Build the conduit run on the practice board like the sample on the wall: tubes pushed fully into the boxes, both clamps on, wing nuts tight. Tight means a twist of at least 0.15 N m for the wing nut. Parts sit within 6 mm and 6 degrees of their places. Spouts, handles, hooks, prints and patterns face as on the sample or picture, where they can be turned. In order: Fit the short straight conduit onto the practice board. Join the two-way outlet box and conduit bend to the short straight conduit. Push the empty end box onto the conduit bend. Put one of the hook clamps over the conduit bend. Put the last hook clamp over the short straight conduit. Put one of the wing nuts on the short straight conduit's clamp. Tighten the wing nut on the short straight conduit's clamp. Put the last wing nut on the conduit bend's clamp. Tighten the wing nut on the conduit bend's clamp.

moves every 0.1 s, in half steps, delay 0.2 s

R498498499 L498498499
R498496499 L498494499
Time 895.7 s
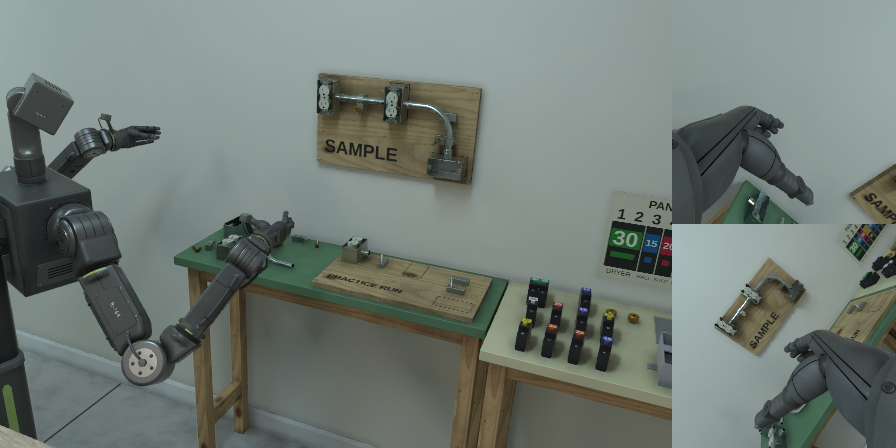C522 R460640609464492593593505537080t513490603i518589604m503590605r489590602l476588586e406693529 L364619725598506517517500401081t513510603i518411604m503411605r489410602l476412586e271666707

R498486499e500486500 L498486499e500488500
R499472498e500472500 L497472497e500474500
R499456498e500456500 L497456497e500458500
R497442497e502446501 L497442497e504448501
R496430499e506438500 L498430499e507438504
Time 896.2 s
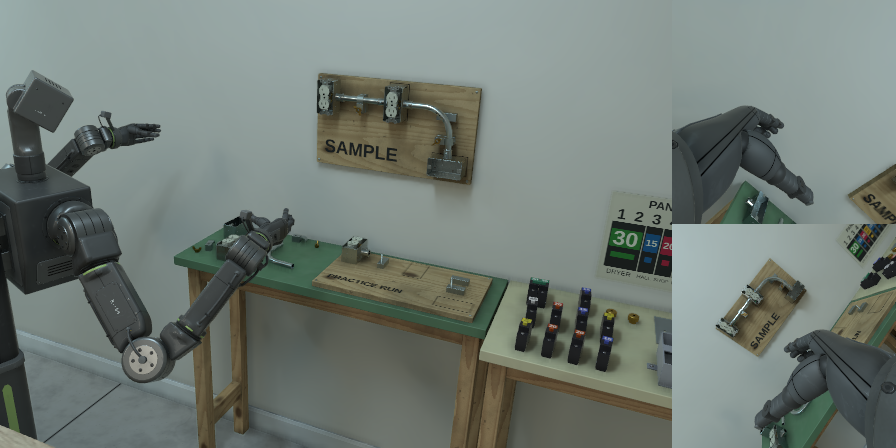C522 R461638609463492593593505537080t513490603i518589604m503590605r489590602l476588586e406691529 L364616725598506517517500401081t513510603i518411604m503411605r489410602l476412586e271665708

R498432499e506438500 L498432499e505438504
R498436499e504440499 L498438499e503440503
R498442499e502444501 L498442499e502444501
R496442499e500444500 L498444499e500446500
R496442499e500444500 L497444497e500446500
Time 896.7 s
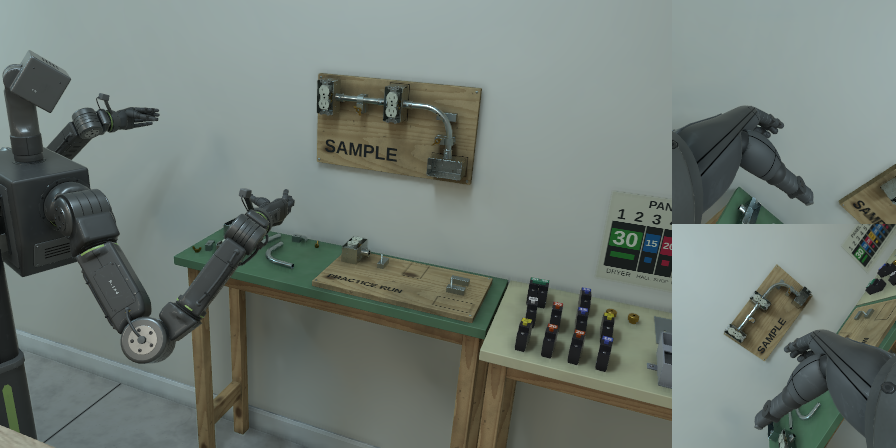C522 R461625609463492593593505537080t513490603i518589604m503590605r489590602l476588586e407679529 L364603725598506517517500402081t513510603i518411604m503411605r489410602l476412586e272653708

R498444499e500444500 L497444497e500446500
R499444498e500444500 L497444497e500446500
R499446498e499446502 L498444499e500446500
R499446498e499446502 L498444499e500446500
R498444499e500446500 L498444499e500446500
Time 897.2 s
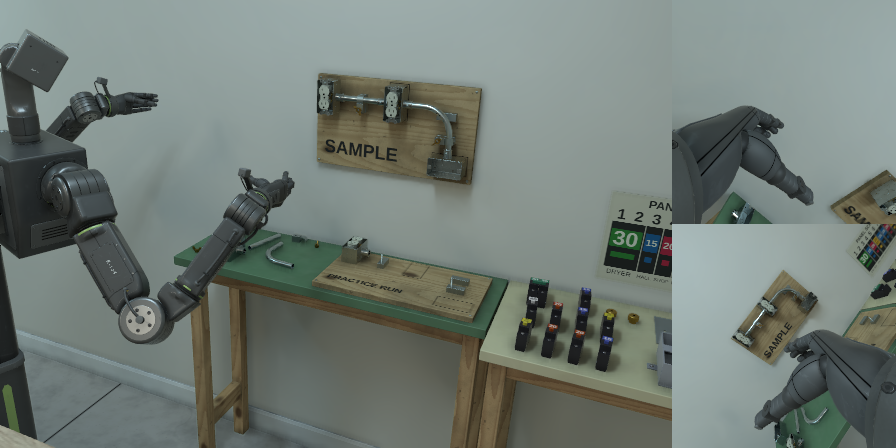C522 R460614609463492593593505537080t513490603i518589604m503590605r489590602l476588586e407668529 L364592725598506517517500402081t513510603i518411604m503411605r489410602l476412586e272642708

R498444499e502444501 L498444499e500446500
R496446499e500446500 L496446499e498446499
R496454499e495450503 L497454497e495452496
R496468499e493462502 L497468497e493462494
hold
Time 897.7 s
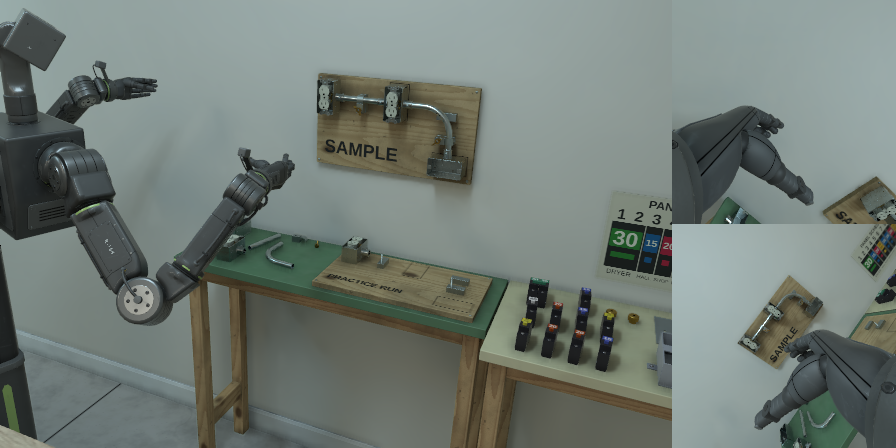C522 R460603609463492593593505537080t513490603i518589604m503590605r489590602l476588586e407657529 L364581725598506517517500401081t513510603i518411604m503411605r489410602l476412586e272631708

L498494499
hold
hold
R499496498
hold
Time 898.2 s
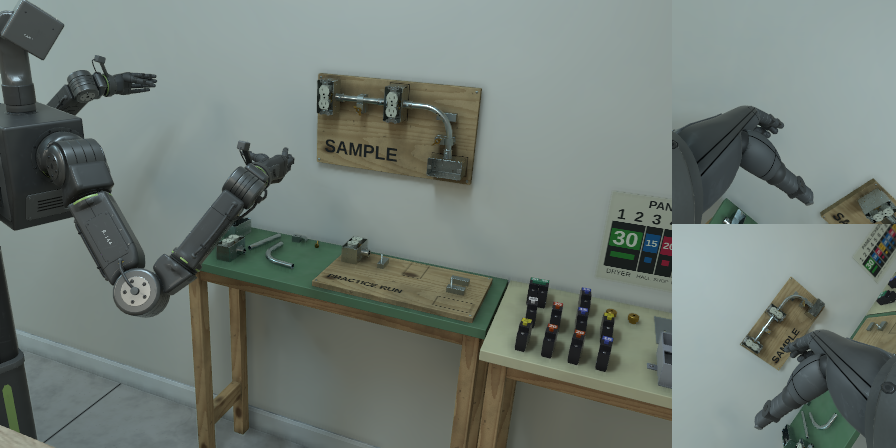C522 R460600609463492593593505537080t513490603i518589604m503590605r489590602l476588586e406652529 L364579725598506517517500401081t513510603i518411604m503411605r489410602l476412586e271626707

hold
hold
Ri501500500r500487501l500496502
Ri502500500m501500500r500463494l502476506
Rm502500500r502447471l505451493
Rr502458456l506450470
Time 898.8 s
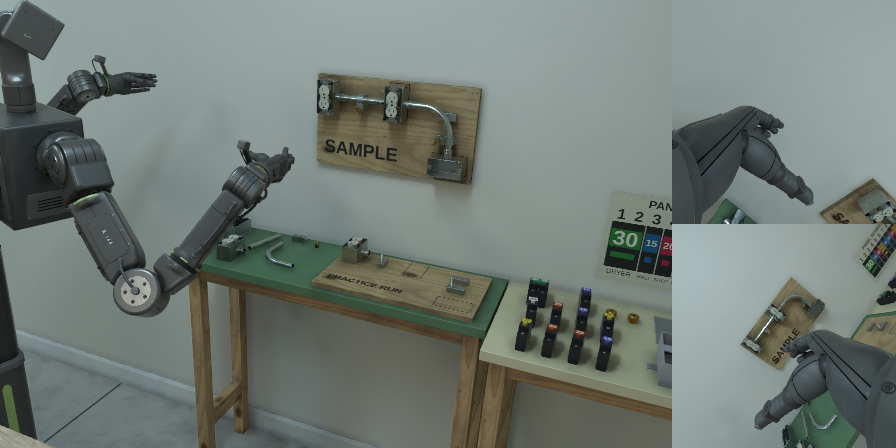C522 R460600609464492593593505537080t513490603i518589604m503590605r489583603l476585587e406652529 L364578725598506517517500401081t513510603i518411604m503411605r489410602l476412586e271626707

Rr502481462l504469460
Rr501496482l501492473
Rl500500489
R498500499t500501500i500496501m500498500r500500496l500501495
R494508507495494496500t500507501i500490501m500493500
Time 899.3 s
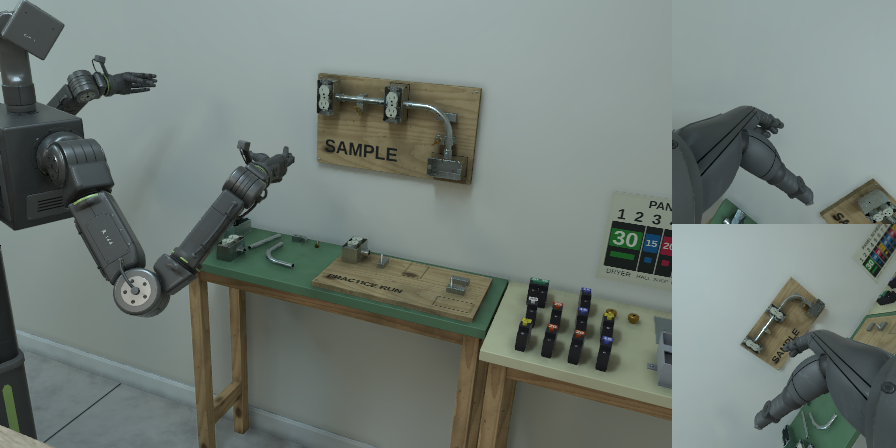C522 R460600609464492593593505537080t513489603i520589604m505590605r492534559l482532554e406652529 L364578725598506517517500401081t513510603i518411604m503411605r489410602l476412586e271626707

R490520514489486495500t500511501i500486501m500488500
R484534525482476490500t500515501i500488500m500488500
R482544532477470487500t500513500i500489500m500488500
R478550537474466484500t500512500i500489500m500488500
R478552539474464482500t500513500i500489500m500488500
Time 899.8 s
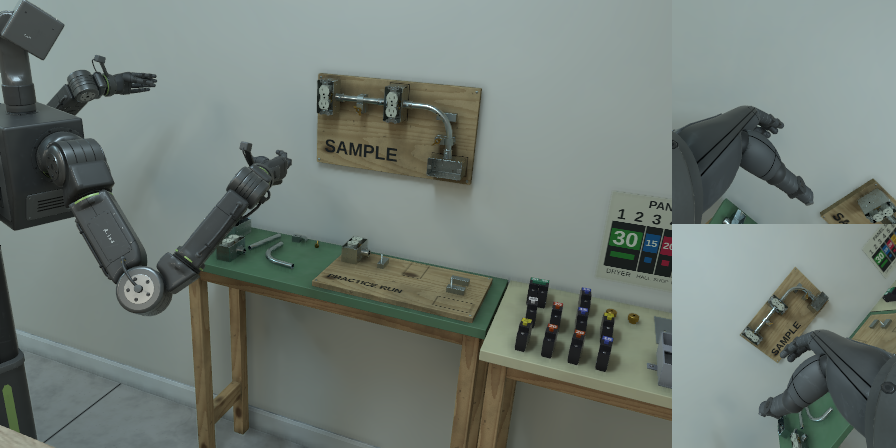C522 R459604611456499590590505544061t513502605i520574605m505577605r492534555l482533550e407651529 L364578725598506517517500401081t513510603i518411604m503411605r489410602l476412586e271626707

R476554539475464480500t500506500i500495500m500490500
R476554539475464480500t500504500i500496500m500495500
R476552539475464478500t500499500i500499500m500499500e539468510
R475552541476464476500t500506499i500495499m500497499e543458504
R475554541478464477500t499500500i500499500m500499500e544452501
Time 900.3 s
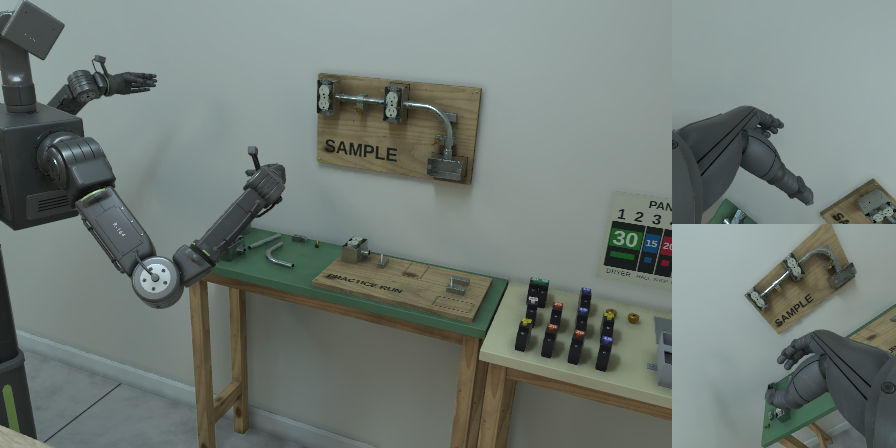C522 R454616619436520574576504564036t513514605i520563606m505563605r492534555l482533550e413647531 L364578725598506517517500401081t513510603i518411604m503411605r489410602l476412586e271626707

R474554538478464475500t500503500i500498500m500498500e544450505
R474554538481464473500t500500501i500502500e545454511
R474554538481464471500t500501500e542458521
R473554540483464472500e539464529
R473554542485464473500m500501500e537470536
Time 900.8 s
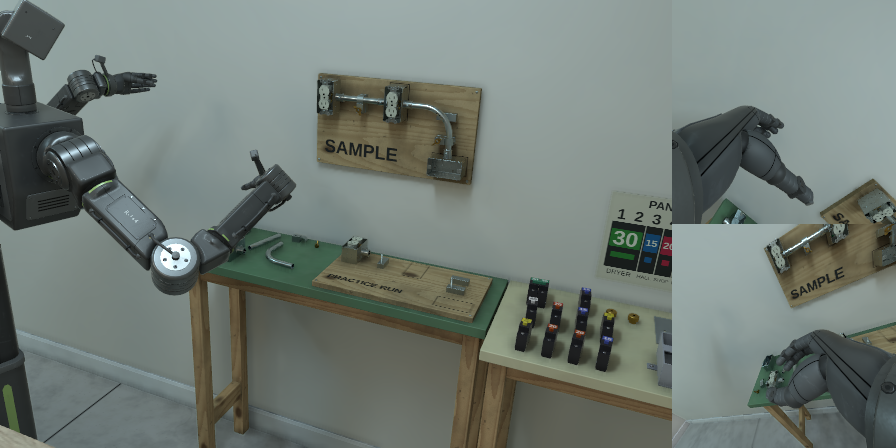C522 R449627627425542552558503581031t513517605i520561605m505561605r492534555l482533550e422639532 L364578725598506517517500402081t513510603i518411604m503411605r489410602l476412586e271626707

R473554542486466471500e534476541
R473554540488466469500e530482545
R471554539489466467500e527484548
R471554539491464468500e525488549
R471554541493464469500e522488551
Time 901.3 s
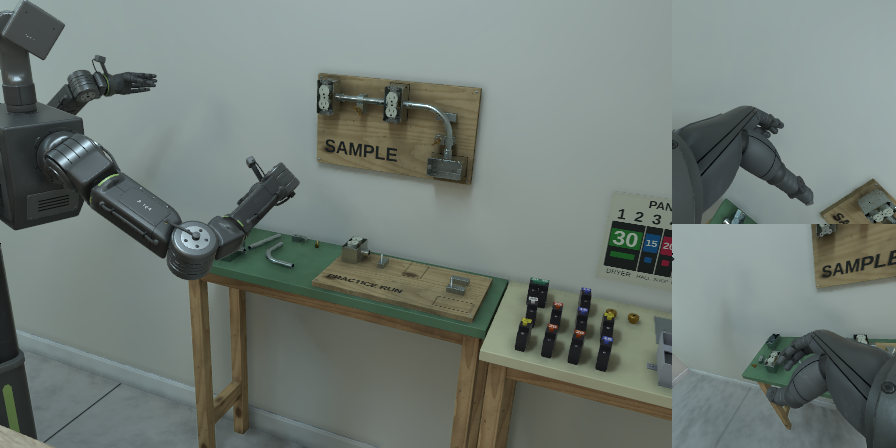C522 R444640635426561527536503593032t513517604i520562605m505562605r492534555l482533550e429633539 L364578725598506517517500402081t513510603i518411604m503411605r489410602l476412586e271626707

R471554541495464469500e520490552
R471554541495464467500e518490551
R470554539498464466500e514492550
R470554539500466466500e512494550
R470556539502466467500e511492547
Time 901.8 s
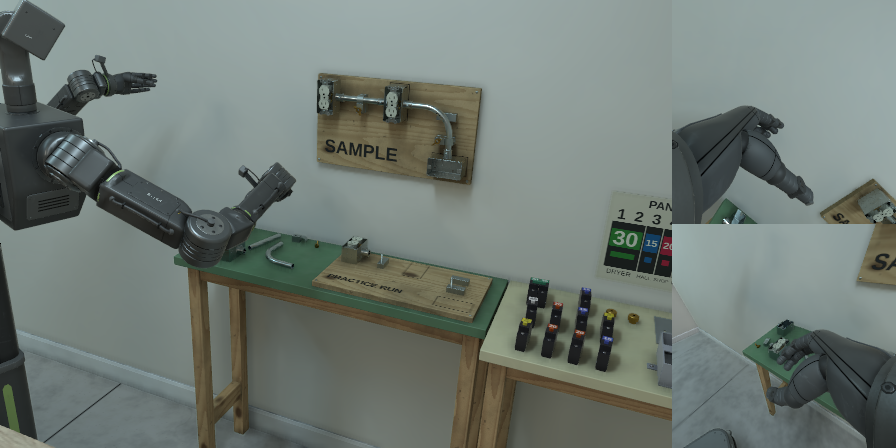C522 R439652643437577506512502599032t513517604i520562605m505562605r492534555l482533550e434631549 L364578725598506517517500402081t513510603i518411604m503411605r489410602l476412586e271626707

R470556539502466467500
R468556538503464468500
R468556538505464468500
R468556538508464467500
R468556536510464467500
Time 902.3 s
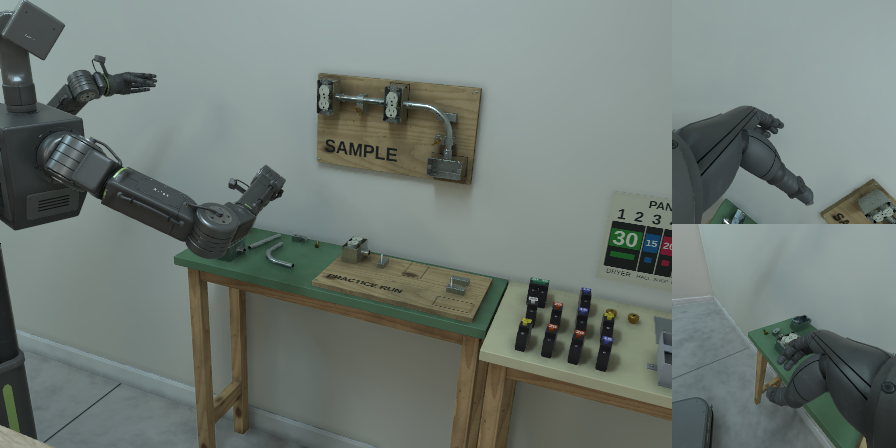C522 R433664651456589493487501599032t513517604i520562605m505562605r492534555l482533550e436630559 L364578725598506517517500402081t513510603i518411604m503411605r489410602l476412586e271626707

R468558536510464467500
R468558536511466470500
R468556536513466470500
R472552531512468472500
R475544526513472477500
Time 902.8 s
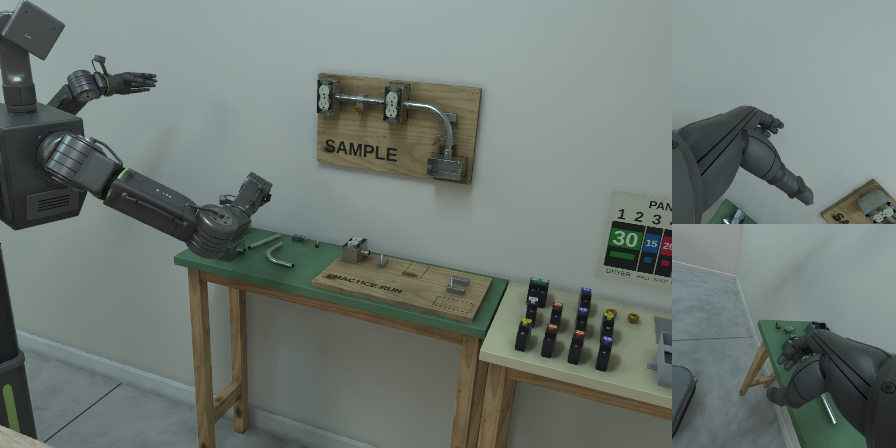C522 R428677659481598491461500592032t513517604i520562605m505562605r492534555l482533550e433635570 L364578725598506517517500402081t513510603i518411604m503411605r489410602l476412586e271626707

R482530518509482484500
hold
hold
R499500498
hold
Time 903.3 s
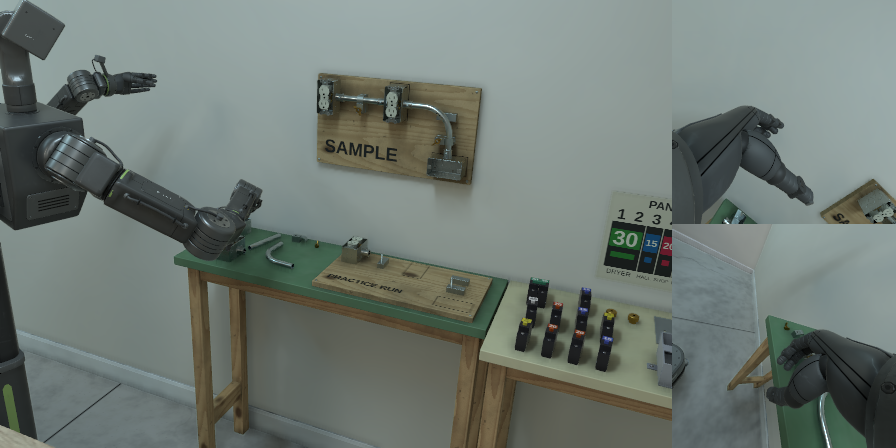C522 R425683663492600495450500586032t513517604i520562605m505562605r492534555l482533550e431638573 L364578725598506517517500401081t513510603i518411604m503411605r489410602l476412586e271626707

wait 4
R499498496
hold
hold
R499498498
hold
hold
B501500501
B506498505
B515495511
B525492517
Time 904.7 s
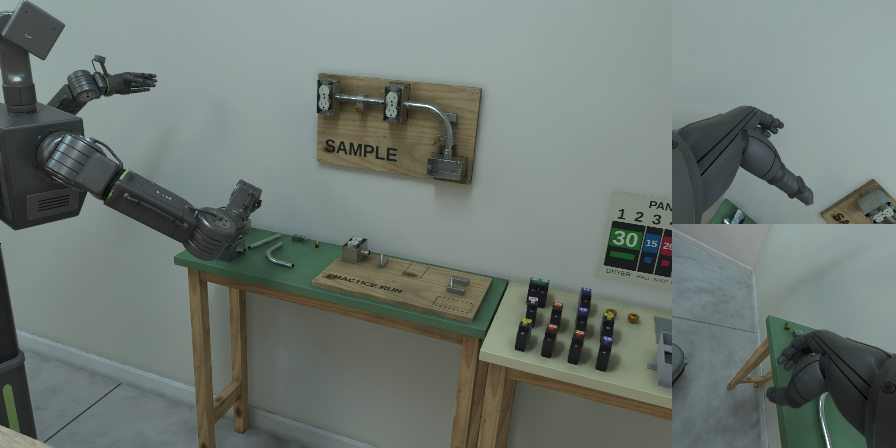C522 R425683663492600495450500586032t513517604i520562605m505562605r492534555l482533550e431638573 L364578725598506517517500402081t513510603i518411604m503411605r489410602l476412586e271626707

B534490523
B541488529
B547487534
B552486537
B555485539
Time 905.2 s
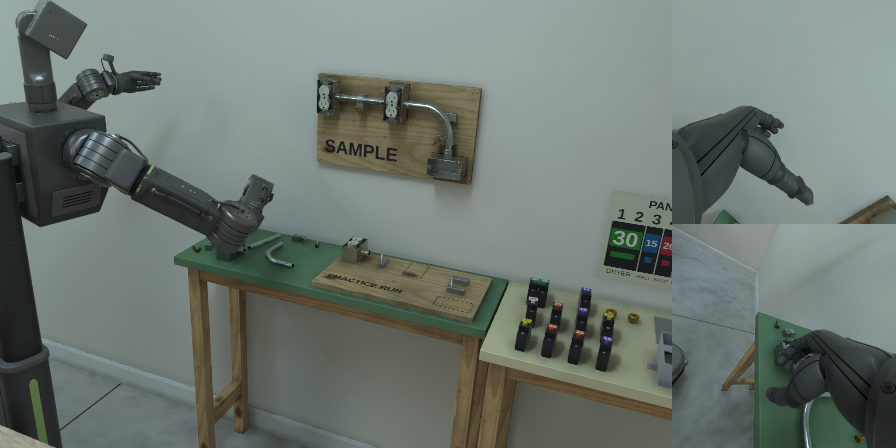C522 R432683677493600495444500583032t513517604i520562605m505562605r492534555l482533550e444638588 L367578735597506524524500403081t513510603i518411604m503411605r489410602l476412586e276626711

B557484540
B557484541
B556485540
B553486538
B548487534
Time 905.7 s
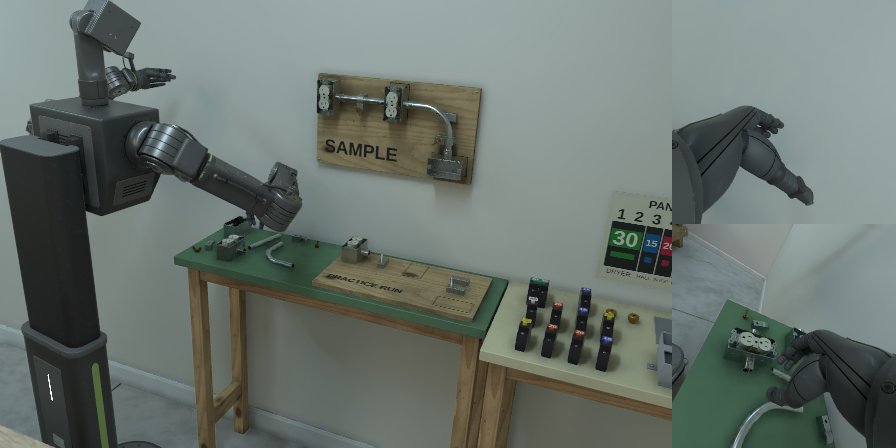C522 R444683708494600494433500574032t513517604i520562605m505562605r492534555l482533550e469638621 L372578756593506537537500407081t513510603i518411604m503411605r489410602l476412586e284626719

B542488530
B535490525
B527492520
B518494514
B509497507
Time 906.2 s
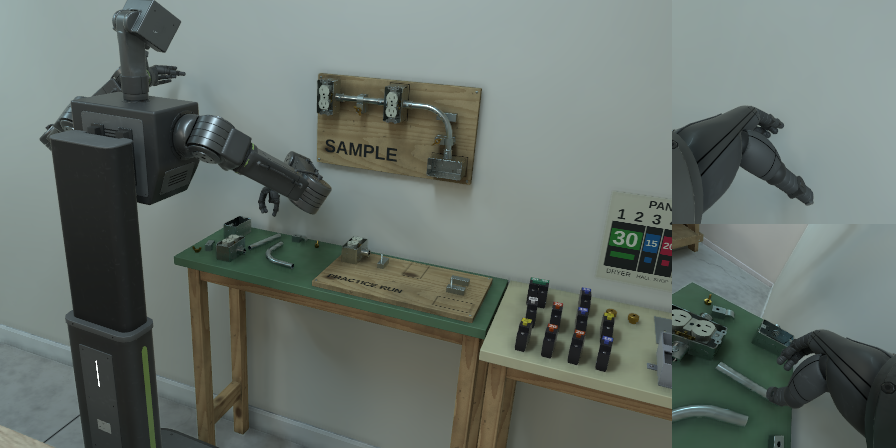C522 R450683735494600493424500565032t513517604i520562605m505562605r492534555l482533550e485638652 L373579775587507548548500412081t513510603i518411604m503411605r489410602l476412586e290626727

hold
hold
hold
hold
hold
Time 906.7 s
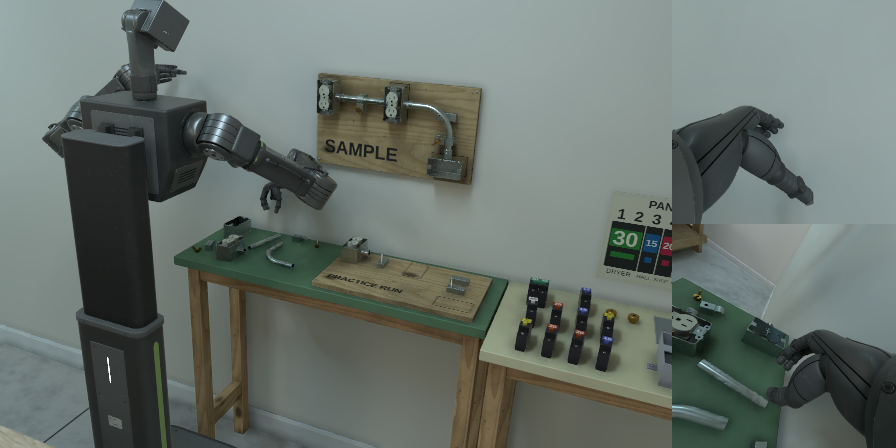C522 R451683741495600493423500563032t513517604i520562605m505562605r492534555l482533550e488638658 L372578778586506550550500414081t513510603i518411604m503411605r489410602l476412586e291626729

hold
hold
hold
hold
hold
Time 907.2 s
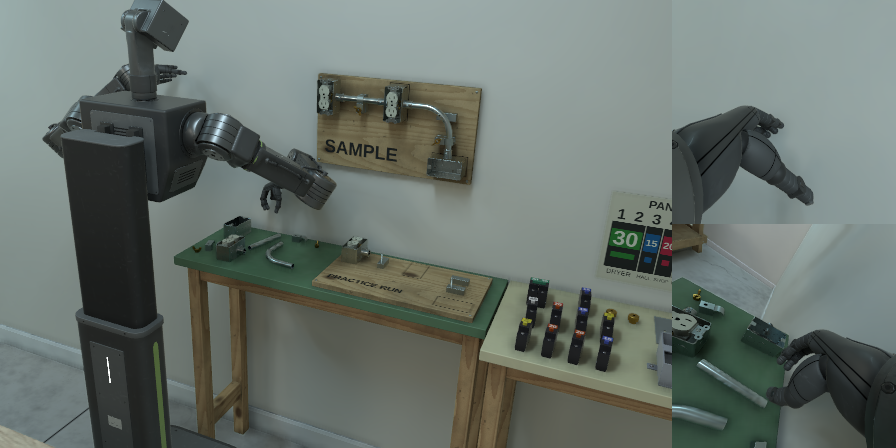C522 R451683741494600493423500564032t513517604i520562605m505562605r492534555l482533550e488638659 L373579778586506550550500414081t513510603i518411604m503411605r489410602l476412586e291626729

hold
R501516496
R500538494
R499568489
R499590489500498500500
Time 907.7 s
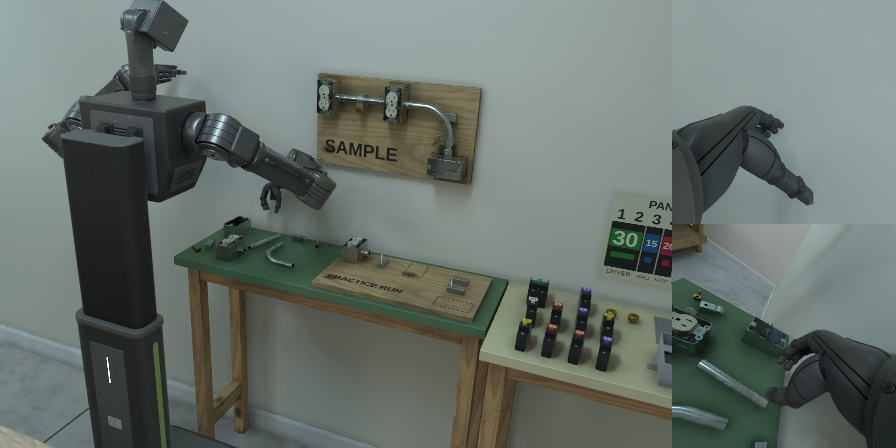C522 R451684741495600493423500564032t513517604i520562605m505562605r492534555l482533550e488638658 L373578778586506550550500414081t513510603i518411604m503411605r489410602l476412586e291626729

R499602489
R499600489
R498584491
R500562494
R499536496
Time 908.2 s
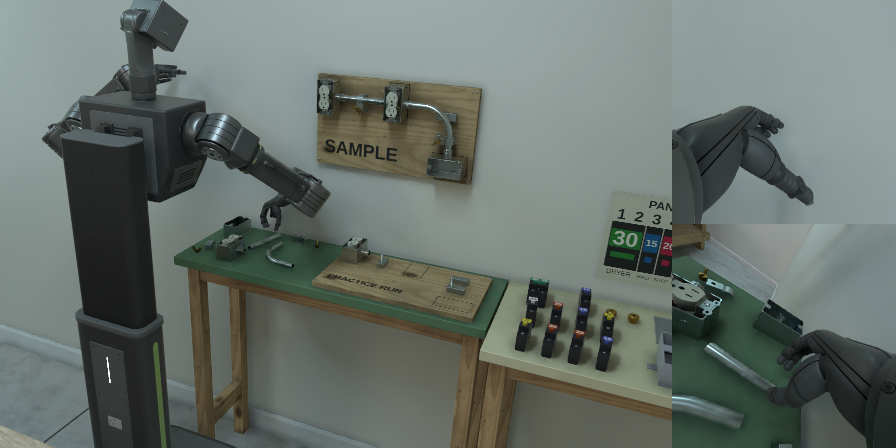C522 R451701739494600492422500563032t513517604i520562605m505562605r492534555l482533550e483644658 L372578778586506550550500414081t513510603i518411604m503411605r489410602l476412586e291626729

hold
R501504498
hold
hold
hold
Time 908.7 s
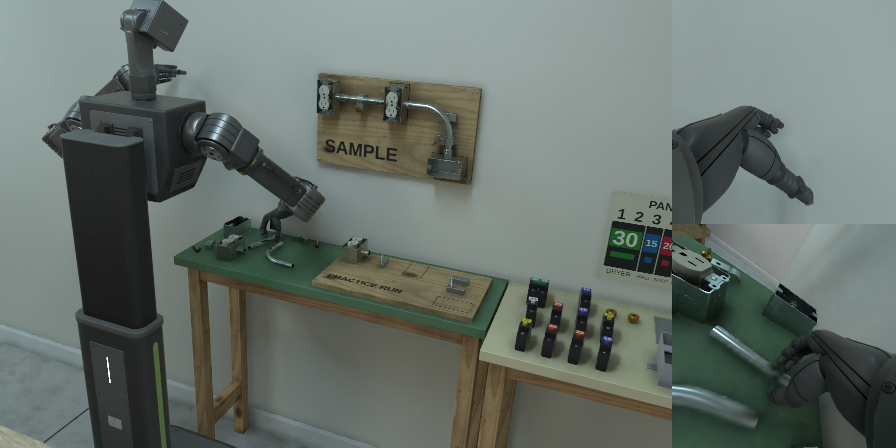C522 R451709739494600493422500563032t513517604i520562605m505562605r492534555l482533550e481647658 L372578778586506550550500414081t513510603i518411604m503411605r489410602l476412586e291626729

Rt500505500i500496500m500495500
hold
Ri500496500m500495500
Rt500504500i500496500m500495500
Rt500504500i500496500m500495500
Rt500504500i500496500m500495500
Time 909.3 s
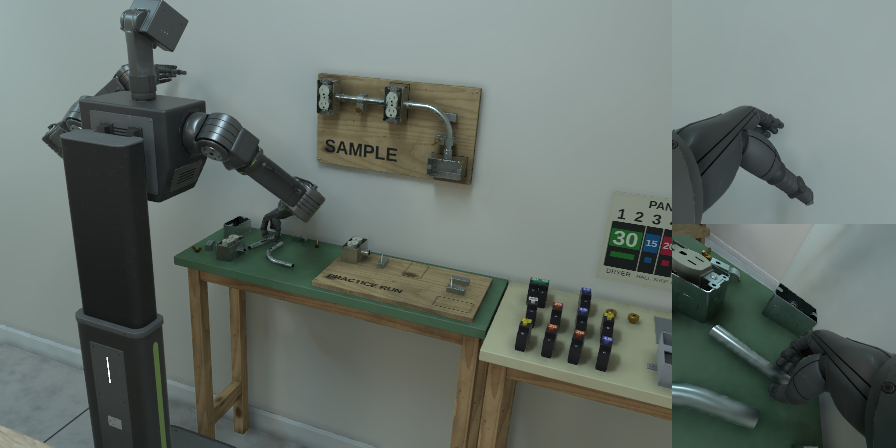C522 R451709739495600493422500563023t513522604i520558605m505557605r492534555l482533550e481647658 L372578778586506550550500414081t513510603i518411604m503411605r489410602l476412586e291626729

Rt500504500i500496500m500495500
Rt500504500i500496500m500495500
Rt500499500i500496500m500500499
Ri500495500m500501499
Rt501510497i500497499m500495498
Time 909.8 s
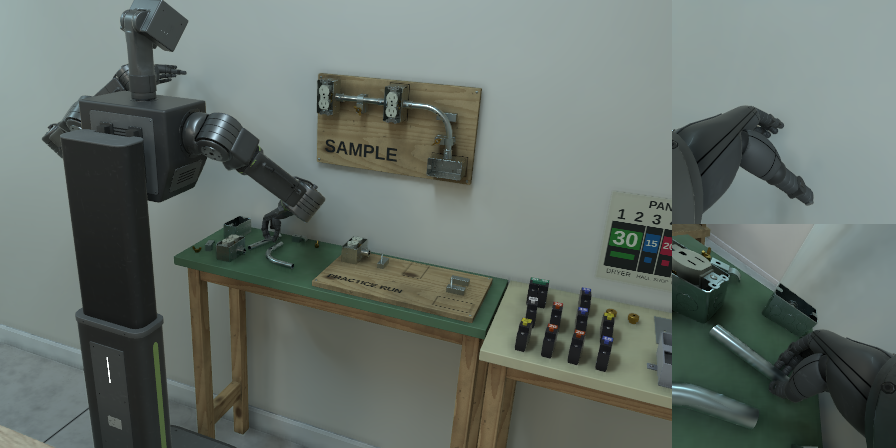C522 R451709739495600493422500563014t513525605i520552605m505551606r492534555l482533550e481647658 L372578778586506550550500414081t513510603i518411604m503411605r489410602l476412586e291626729

Rt503528489i498490496m499486495r500500498l501500498
Rt505541478i497483492m499480490
Rt506541475i497480490m499479488r500500497
Ri497479490m499479487l501500498
Rm499478487r500500498
